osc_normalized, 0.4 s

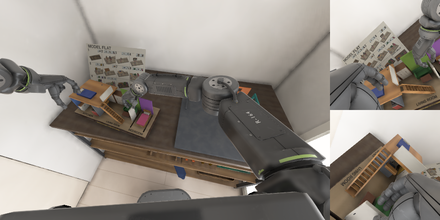R 555 157 134, -2 1 -100, 43 90 0, 16, tips 13 25 104, 19 54 105, 5 53 105, -8 34 54, -18 33 48. L 441 312 328, 0 0 -100, -99 17 0, 60, tips 13 -3 105, 20 -75 105, 5 -75 105, -8 -33 56, -18 -33 50. Base. Camera 129 -2 640, 61 -4 -79, -6 -100 0

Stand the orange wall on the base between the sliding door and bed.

[0.030, -0.279, 0.402, -0.015, -0.001, -0.161, 0.56, 0.000, 0.000, 0.000, 0.000, 0.000, 0.000, 0.000, 0.006, 0.000, 0.000, -0.001, 0.006, 0.000, -0.002, 0.006, 0.000, 0.000, 0.000, 0.000, 0.000, 0.000, -0.49, 0.000, 0.000, 0.000, 0.000, 0.000, 0.000, 0.000, 0.000, 0.000, 0.000, 0.000, 0.000, 0.000, 0.000, 0.000, 0.000, 0.000, 0.000]
